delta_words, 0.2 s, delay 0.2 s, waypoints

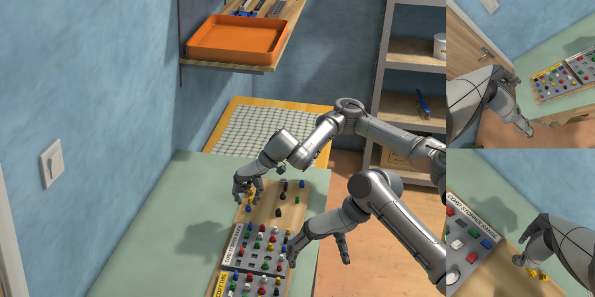R 83 1084 1534, 3 100 -1, -100 3 7, 17, tips 15 28 134, 16 74 135, 6 47 80, -11 44 71. L 224 885 1034, 0 100 0, 100 0 -2, 104, tips 9 10 133, 25 -112 135, 6 -113 135, -11 -113 131. Base. Camera 1164, 0 50 86, 100 -1 0

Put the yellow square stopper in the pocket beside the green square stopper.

R right 17 down 21 away 135 ccw 7 tipleft 2t500500500i500499500m501500499r500500500 L away 1 tipaway 0 B500500500
